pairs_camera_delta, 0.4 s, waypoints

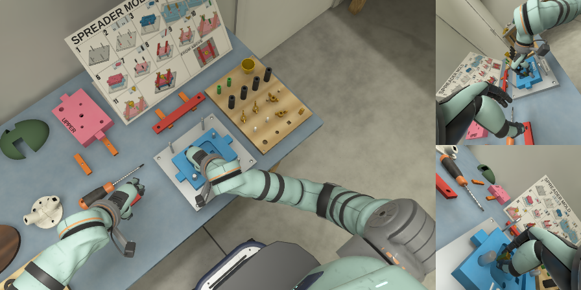R -59 48 966, -4 23 97, -64 -75 15, 4, tips 13 26 104, 15 48 106, 5 38 53. L -194 136 818, 0 34 94, -32 89 -32, 42, tips 13 -12 105, 18 -67 106, 3 -67 105. Base. Camera 959, 0 -34 -94

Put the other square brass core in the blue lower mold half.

R: position x=+13 y=-15 z=-20 rotation rx=-0.6 ry=+0.0 rz=+0.0 grip=+11 thumb thumb_x=+0 thumb_y=-6 thumb_z=+0 index index_x=-1 index_y=+11 index_z=+0 middle middle_x=+0 middle_y=-1 middle_z=+4 | L: position x=+0 y=+0 z=+0 rotation rx=+0.0 ry=+0.0 rz=+0.0 grip=+1 thumb thumb_x=+0 thumb_y=+0 thumb_z=+0 index index_x=+0 index_y=-1 index_z=-1 | base forward=+0 left=+0 turn_left=+0.0
